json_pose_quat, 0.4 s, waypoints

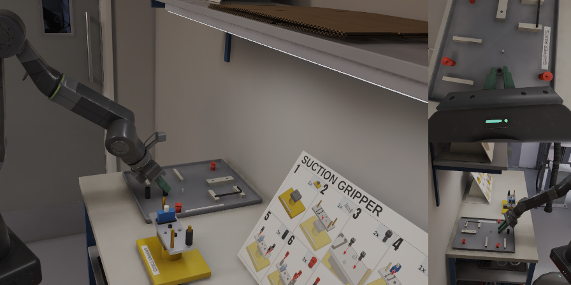R 508 -242 36, 59 -10 -80, -17 -99 0, 15. Base. Camera -212 -1095 644, 68 63 -38, 69 -72 6
{"arm": {"position": [0.508, -0.242, 0.036], "rotation": [0.028, 0.946, -0.080, 0.314], "gripper": 0.015}, "base": [0.000, 0.000, 0.000]}

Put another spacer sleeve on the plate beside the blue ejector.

{"arm": {"position": [0.500, -0.252, 0.081], "rotation": [0.029, 0.945, -0.087, 0.314], "gripper": 0.000}}
